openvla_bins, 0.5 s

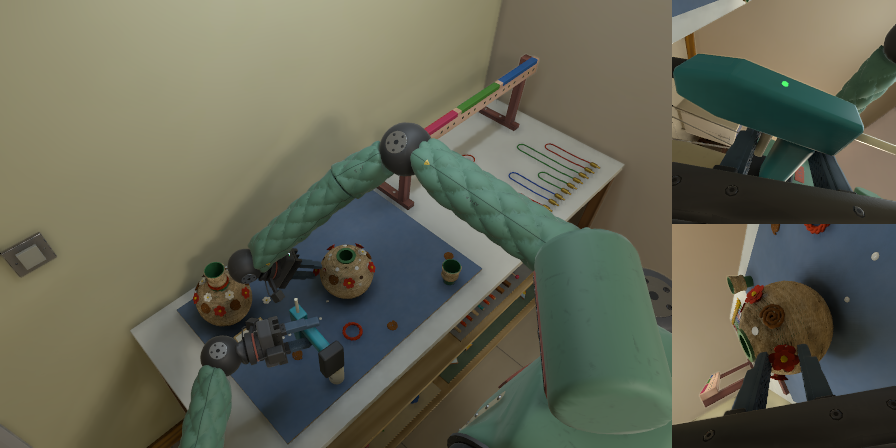R -61 127 1441, 81 10 57, -46 71 53, 30. L -46 237 1155, 96 -23 15, -9 -76 -64, 49. Base. Camera 2083, -4 -66 -75

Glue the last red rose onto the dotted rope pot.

142 129 139 128 127 128 67 128 128 128 128 128 128 110 128 128 128
